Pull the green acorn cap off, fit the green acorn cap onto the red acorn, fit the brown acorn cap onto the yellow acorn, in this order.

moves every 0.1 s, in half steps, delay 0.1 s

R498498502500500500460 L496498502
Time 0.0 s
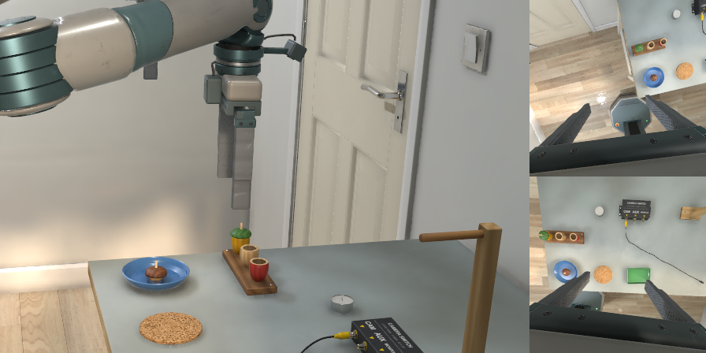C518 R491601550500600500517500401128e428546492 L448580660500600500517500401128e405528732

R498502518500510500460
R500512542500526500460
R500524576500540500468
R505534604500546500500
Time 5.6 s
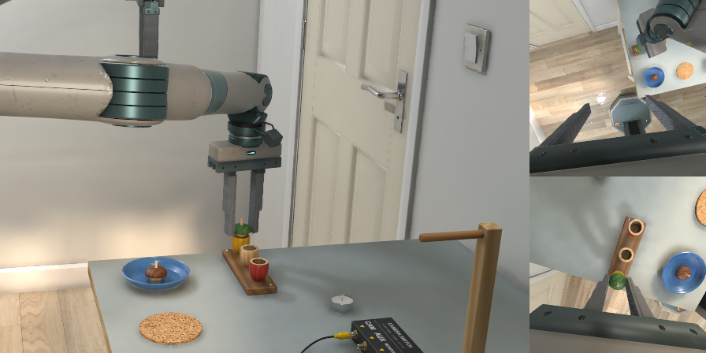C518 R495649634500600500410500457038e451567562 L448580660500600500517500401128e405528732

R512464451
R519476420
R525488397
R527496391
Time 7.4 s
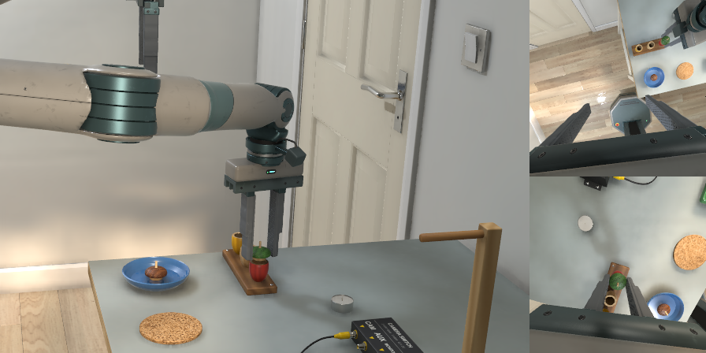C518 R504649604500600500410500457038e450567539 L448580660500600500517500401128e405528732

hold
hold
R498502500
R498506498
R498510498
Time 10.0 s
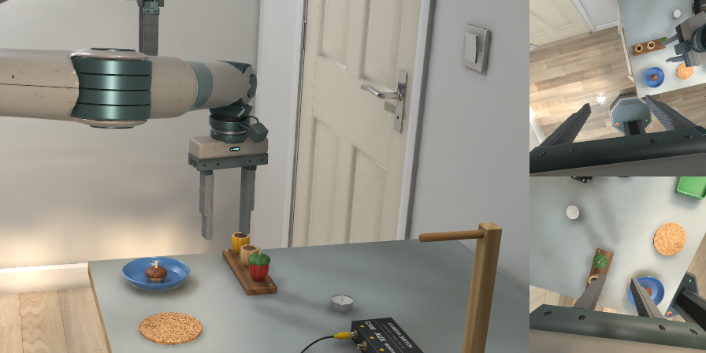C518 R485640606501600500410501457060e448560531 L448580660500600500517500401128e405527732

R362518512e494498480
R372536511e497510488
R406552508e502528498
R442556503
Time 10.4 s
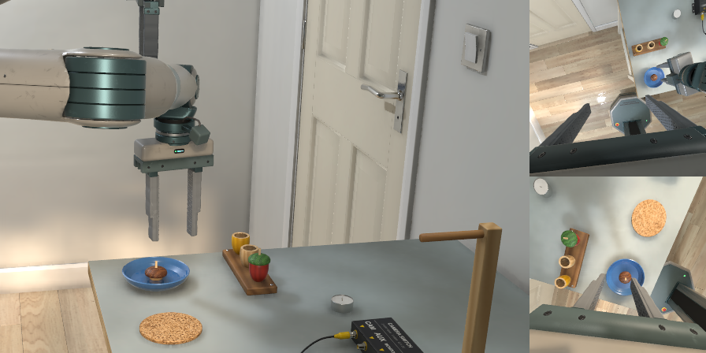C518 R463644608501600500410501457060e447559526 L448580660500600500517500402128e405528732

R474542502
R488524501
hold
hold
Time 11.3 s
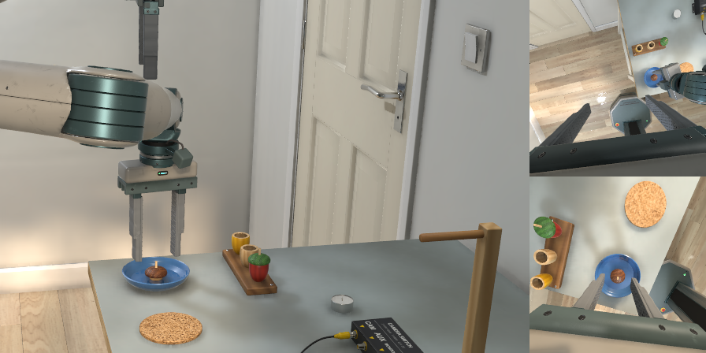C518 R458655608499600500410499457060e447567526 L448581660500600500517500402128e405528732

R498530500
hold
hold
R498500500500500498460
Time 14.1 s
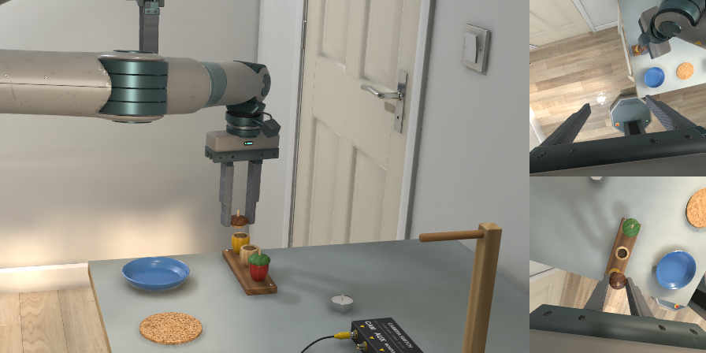C518 R494646634498600499410498457038e451565561 L448581661500600500517500401128e405527732

hold
hold
hold
hold
R498502498
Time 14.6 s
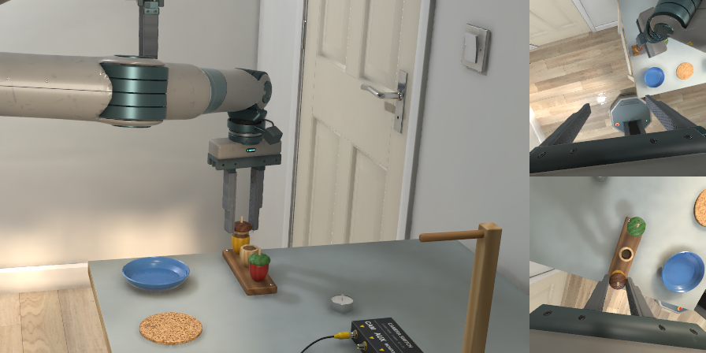C518 R495649634500600500410500457038e451567562 L448580660500600500517500402128e405527732

R496506498
R496510498
R498510498
R498510498
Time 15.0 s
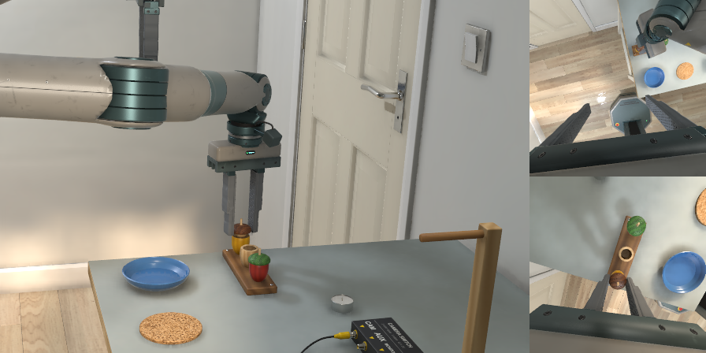C518 R495650634500600500410500457038e451568562 L448580660500600500517500402128e405528732

R498512498
R498516498
R498518498
hold
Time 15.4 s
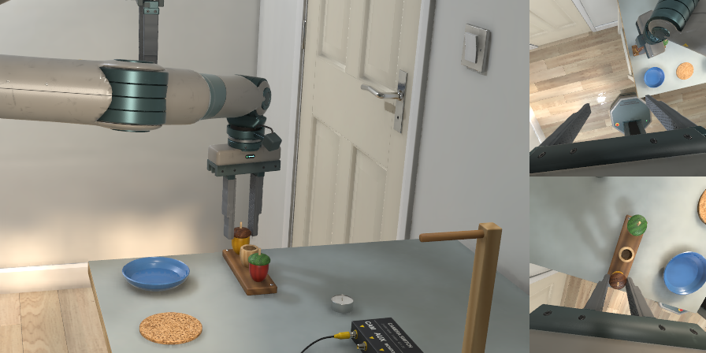C518 R495652634500600500410500457038e451569563 L448580660500600500517500401128e405528732

hold
hold
R498506498500500500510
R498502498500500500522
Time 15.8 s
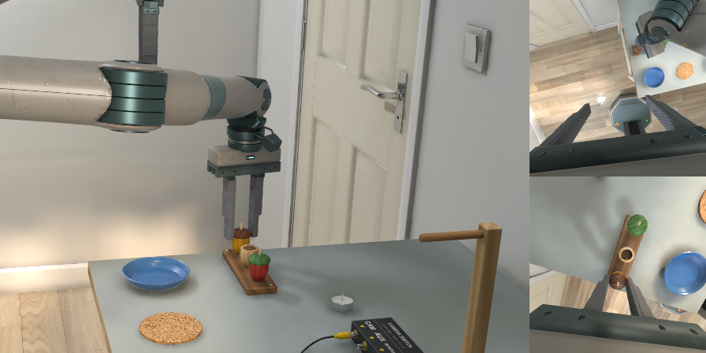C518 R495652634500600500410500457038e451570563 L448580660500600500517500401128e405528732

hold
R498492500
R496472500
R496448498
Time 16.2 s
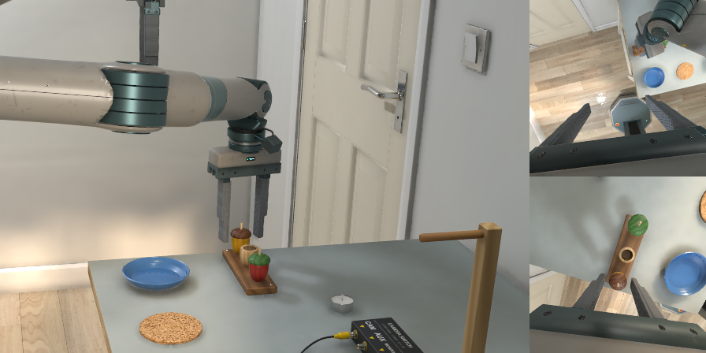C518 R495653634500600499410499457060e451570563 L448581660500600500517500402128e405528732

R494420497
R485402491
R471396484
R458402477
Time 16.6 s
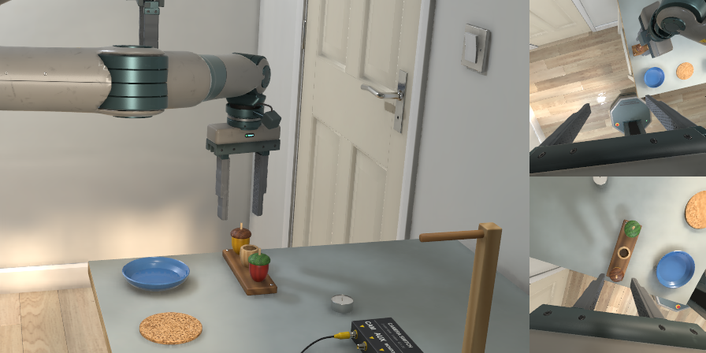C518 R494639634500600500410500457060e451563561 L448580660500600500517500401128e405527732

R454420476
R460440479
R475464486
hold
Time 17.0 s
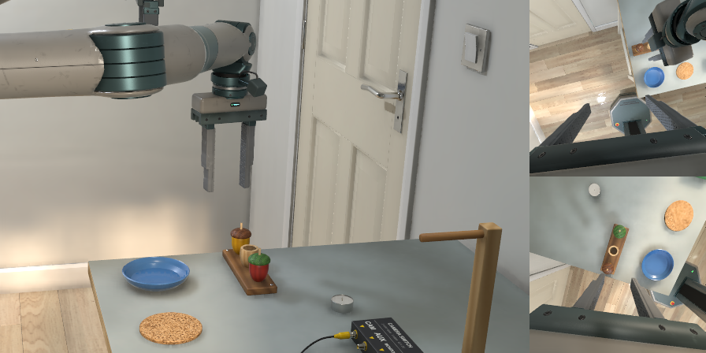C518 R487626630500600500410500457060e451555553 L448580660500600500517500402128e405528732

hold
hold
hold
hold
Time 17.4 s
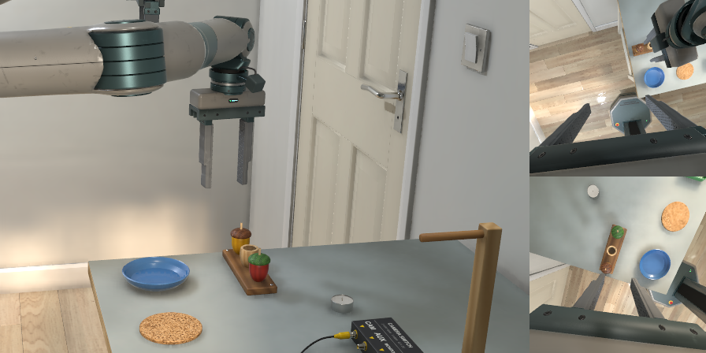C518 R487625630500600500410500457060e451553552 L448580660500600500517500402128e405528732

hold
hold
hold
hold
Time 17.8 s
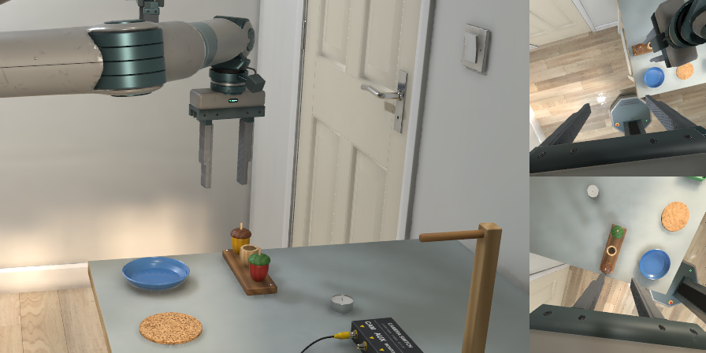C518 R486625630500600500410500457060e451553552 L448580660500600500517500401128e405528732

hold
hold
hold
hold
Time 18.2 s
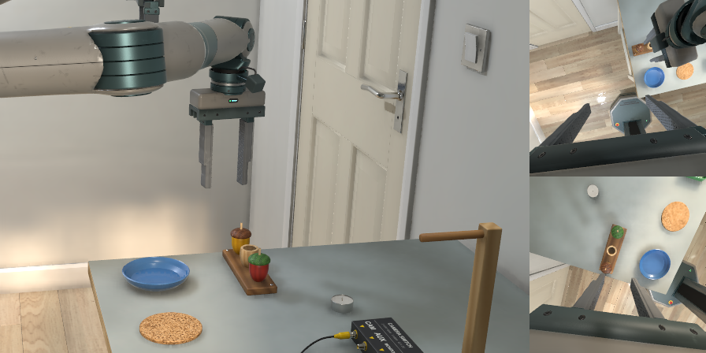C518 R486625630500600500410500457060e451553552 L448580660500600500517500401128e405528732

done
